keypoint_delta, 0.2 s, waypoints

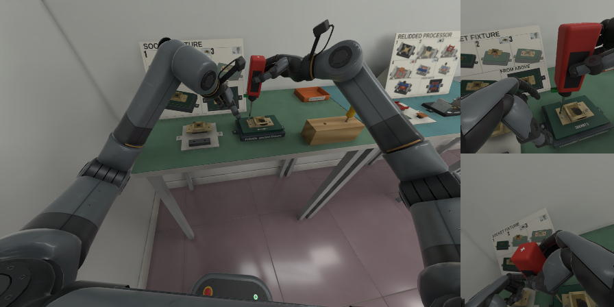R 81 182 507, -91 42 -1, 0 1 100, 36, tips 17 19 123, 26 71 125, 6 72 125, -15 72 121. L 12 276 476, 48 87 12, 24 0 -97, 47, tips 17 -3 124, 27 -89 125, 6 -44 75, -13 -40 67. Base. Camera 403, 0 73 69, 100 0 0

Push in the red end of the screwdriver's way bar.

R504498497502503515502502486t503535488i499481495m500488496r500495499 L500500500t500500500i500500500m500500500r500500500 B500500500
